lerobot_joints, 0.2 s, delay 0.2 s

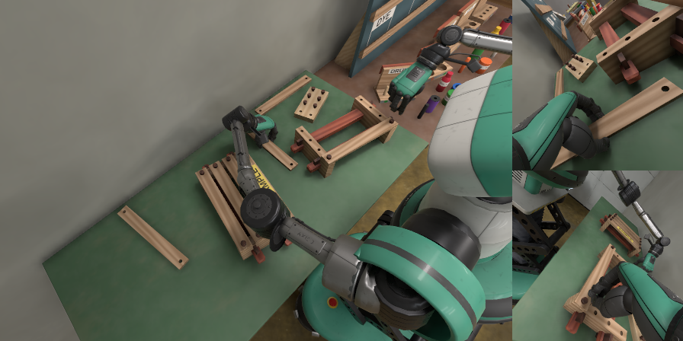R joints 82 107 -69 128 130 -74 -67, 320 -312 154, 0 -1 -100, 12 99 -1, 0, tips 15 45 122, 24 51 126, 5 52 125, -10 42 60, -21 41 54. L joints 83 14 -76 49 104 -68 -65, 612 1 16, 0 0 -100, 1 100 0, 33, tips 15 -20 125, 24 -68 126, 7 -68 125, -10 -42 56, -22 -41 51. Torso joints 204. Base. Camera 157 421 828, 41 -32 -85, -69 -72 -6
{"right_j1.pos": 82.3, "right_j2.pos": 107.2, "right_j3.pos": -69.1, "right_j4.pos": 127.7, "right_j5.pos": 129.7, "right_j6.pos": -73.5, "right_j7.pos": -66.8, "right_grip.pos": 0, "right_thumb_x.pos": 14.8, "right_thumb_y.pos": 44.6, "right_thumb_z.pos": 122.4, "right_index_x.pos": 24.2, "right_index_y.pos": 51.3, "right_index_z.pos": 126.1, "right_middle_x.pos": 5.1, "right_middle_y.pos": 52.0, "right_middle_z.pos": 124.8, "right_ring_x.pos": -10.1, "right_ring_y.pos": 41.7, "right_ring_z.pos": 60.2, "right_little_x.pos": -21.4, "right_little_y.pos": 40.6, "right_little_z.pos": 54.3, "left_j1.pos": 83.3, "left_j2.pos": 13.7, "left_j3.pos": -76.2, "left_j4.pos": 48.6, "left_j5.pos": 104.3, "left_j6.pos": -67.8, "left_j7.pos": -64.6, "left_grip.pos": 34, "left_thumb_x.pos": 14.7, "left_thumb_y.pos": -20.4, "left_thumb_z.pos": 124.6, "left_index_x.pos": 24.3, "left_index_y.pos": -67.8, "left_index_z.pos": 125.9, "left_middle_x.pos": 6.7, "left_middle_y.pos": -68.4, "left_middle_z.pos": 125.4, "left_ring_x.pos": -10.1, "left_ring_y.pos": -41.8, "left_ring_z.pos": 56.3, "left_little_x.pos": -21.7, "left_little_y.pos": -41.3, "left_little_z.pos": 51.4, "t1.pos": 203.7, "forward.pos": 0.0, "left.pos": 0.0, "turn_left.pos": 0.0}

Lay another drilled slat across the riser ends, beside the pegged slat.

{"right_j1.pos": 82.4, "right_j2.pos": 107.2, "right_j3.pos": -69.0, "right_j4.pos": 127.7, "right_j5.pos": 129.8, "right_j6.pos": -73.6, "right_j7.pos": -66.8, "right_grip.pos": 0, "right_thumb_x.pos": 15.6, "right_thumb_y.pos": 45.7, "right_thumb_z.pos": 121.8, "right_index_x.pos": 24.1, "right_index_y.pos": 50.2, "right_index_z.pos": 125.0, "right_middle_x.pos": 5.1, "right_middle_y.pos": 51.0, "right_middle_z.pos": 124.3, "right_ring_x.pos": -10.1, "right_ring_y.pos": 41.7, "right_ring_z.pos": 60.3, "right_little_x.pos": -21.1, "right_little_y.pos": 40.6, "right_little_z.pos": 53.7, "left_j1.pos": 85.6, "left_j2.pos": 16.3, "left_j3.pos": -76.6, "left_j4.pos": 51.9, "left_j5.pos": 105.5, "left_j6.pos": -69.4, "left_j7.pos": -62.8, "left_grip.pos": 19, "left_thumb_x.pos": 15.8, "left_thumb_y.pos": -36.5, "left_thumb_z.pos": 121.6, "left_index_x.pos": 23.1, "left_index_y.pos": -59.6, "left_index_z.pos": 123.9, "left_middle_x.pos": 6.4, "left_middle_y.pos": -60.6, "left_middle_z.pos": 123.1, "left_ring_x.pos": -10.5, "left_ring_y.pos": -42.1, "left_ring_z.pos": 55.9, "left_little_x.pos": -21.4, "left_little_y.pos": -41.5, "left_little_z.pos": 50.9, "t1.pos": 203.4, "forward.pos": 0.1, "left.pos": 0.0, "turn_left.pos": 0.0}
